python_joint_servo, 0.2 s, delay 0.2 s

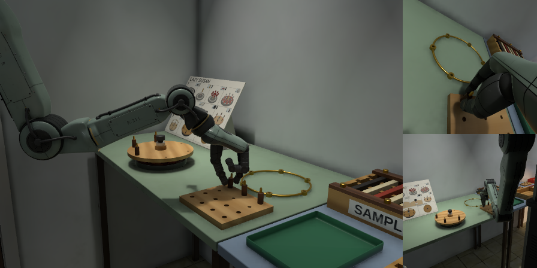R joints 33 12 99 2 -71 -2, 589 -300 43, 5 -3 -100, 86 -51 6, 3, tips 20 41 149, 21 73 150, 8 52 89, -13 49 80. Torso joints 610. Base. Camera -20 -947 380, 60 77 -23, 79 -62 1
arm.servo_j([0.575, 0.214, 1.732, 0.029, -1.240, -0.041])
arm.gripper.move(0.003)
arm.move_thumb(0.020, 0.041, 0.149)
arm.move_index(0.021, 0.073, 0.150)
arm.move_middle(0.008, 0.052, 0.089)
arm.move_ring(-0.013, 0.049, 0.080)
torso.move(0.610)
base.move(0.000, 0.000, 0.000)

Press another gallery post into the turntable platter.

arm.servo_j([0.575, 0.216, 1.740, 0.029, -1.249, -0.041])
arm.gripper.move(0.000)
arm.move_thumb(0.021, 0.052, 0.146)
arm.move_index(0.023, 0.062, 0.147)
arm.move_middle(0.008, 0.052, 0.086)
arm.move_ring(-0.013, 0.049, 0.076)
